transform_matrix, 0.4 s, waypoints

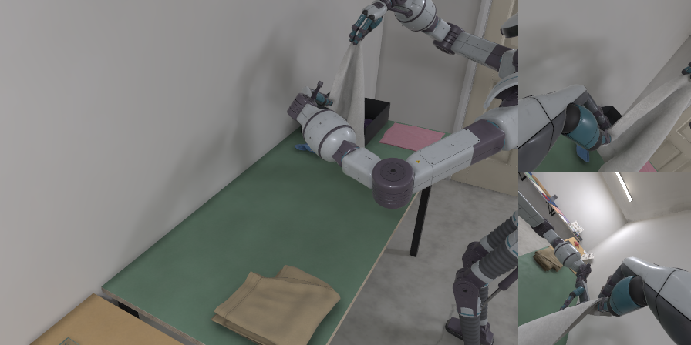R 680 28 1411, 40 39 -83, 0 91 42, 0, tips 23 52 154, 30 69 156, 7 62 154. L 732 160 1195, -37 -84 -40, -90 43 -7, 0, tips 20 -44 154, 30 -62 155, 4 -60 154. Base. Camera 35 1725 1905, 47 -71 -52, -84 -54 -2
right matrix: -0.918 0.001 0.397 0.680 0.169 0.906 0.388 0.028 -0.359 0.423 -0.832 1.411; gripper: 0.000; thumb: 0.023 0.052 0.154; index: 0.030 0.069 0.156; middle: 0.007 0.062 0.154
left matrix: -0.231 -0.899 -0.371 0.732 -0.337 0.432 -0.836 0.160 0.913 -0.068 -0.403 1.195; gripper: 0.000; thumb: 0.020 -0.044 0.154; index: 0.030 -0.062 0.155; middle: 0.004 -0.060 0.154
base: 0.000 0.000 0.000

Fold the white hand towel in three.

right matrix: -0.903 0.030 0.429 0.677 0.225 0.883 0.411 0.014 -0.367 0.468 -0.804 1.401; thumb: 0.026 0.091 0.135; index: 0.029 0.041 0.143; middle: 0.007 0.050 0.148
left matrix: -0.311 -0.910 -0.273 0.724 -0.482 0.399 -0.780 0.190 0.819 -0.111 -0.563 1.225; thumb: 0.026 -0.085 0.136; index: 0.028 -0.036 0.142; middle: 0.007 -0.048 0.148
